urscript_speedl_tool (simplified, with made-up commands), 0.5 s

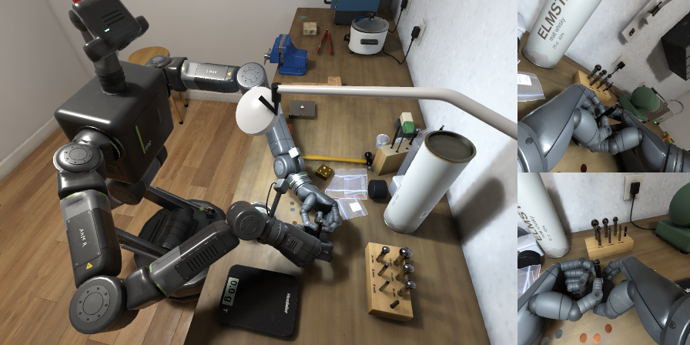R 118 629 319, 46 77 45, 70 0 -71, 49, tips 16 12 125, 24 76 125, 6 77 125, -10 43 56, -22 42 51. L 119 587 312, -22 13 -97, -97 1 23, 0, tips 18 -36 106, 19 -55 108, 6 -45 62, -10 -43 56, -22 -42 51. Camera 658, -4 75 66, 100 5 0

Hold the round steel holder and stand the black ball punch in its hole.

right: speedl(in_tool([0.000, 0.001, 0.000, 0.00, 0.00, 0.00]), a=5)
right: rq_move(165)
right: set_thumb([0.000, 0.000, 0.000])
right: set_index([0.000, 0.000, 0.000])
right: set_middle([0.000, 0.000, 0.000])
right: set_ring([0.000, 0.000, 0.000])
right: set_little([0.000, 0.000, 0.000])
left: speedl(in_tool([-0.001, -0.001, 0.001, 0.00, 0.00, 0.00]), a=5)
left: rq_move(244)
left: set_thumb([-0.001, 0.029, 0.012])
left: set_index([-0.007, -0.033, 0.020])
left: set_middle([0.000, 0.000, 0.000])
left: set_ring([0.000, 0.000, 0.000])
left: set_little([0.000, 0.000, 0.000])
